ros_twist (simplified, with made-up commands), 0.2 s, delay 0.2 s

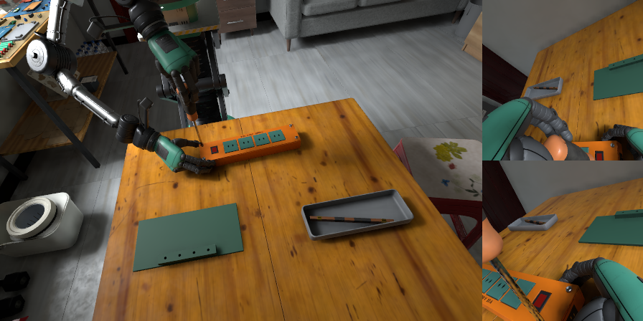R 475 31 705, -24 80 -55, 96 28 -1, 68, tips 15 7 125, 24 92 125, 6 90 125, -10 43 56, -22 42 51. L 454 23 896, -1 5 -100, -84 -55 -2, 24, tips 16 -28 124, 23 -65 125, 6 -67 126, -10 -43 56, -21 -38 54. Base. Camera 969 127 1237, -64 1 -77, 13 99 -10

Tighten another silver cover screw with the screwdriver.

right_twist: {linear: {x: 0.000, y: 0.000, z: 0.000}, angular: {x: 0.00, y: 0.00, z: 0.00}}
right_gripper: {position: 0.054}
right_thumb: {thumb_x: 0.000, thumb_y: 0.000, thumb_z: 0.000}
right_index: {index_x: 0.000, index_y: 0.000, index_z: 0.000}
right_middle: {middle_x: 0.000, middle_y: 0.000, middle_z: 0.000}
right_ring: {ring_x: 0.000, ring_y: 0.000, ring_z: 0.000}
right_little: {little_x: 0.000, little_y: 0.000, little_z: 0.000}
left_twist: {linear: {x: -0.007, y: 0.001, z: 0.000}, angular: {x: -0.02, y: -0.02, z: -1.94}}
left_gripper: {position: 0.009}
left_thumb: {thumb_x: 0.000, thumb_y: 0.000, thumb_z: 0.000}
left_index: {index_x: 0.000, index_y: 0.000, index_z: 0.000}
left_middle: {middle_x: 0.000, middle_y: 0.000, middle_z: 0.000}
left_ring: {ring_x: 0.000, ring_y: 0.000, ring_z: 0.000}
left_little: {little_x: 0.000, little_y: 0.000, little_z: 0.000}
cmd_vel: {linear: {x: 0.000, y: 0.000}, angular: {z: 0.00}}
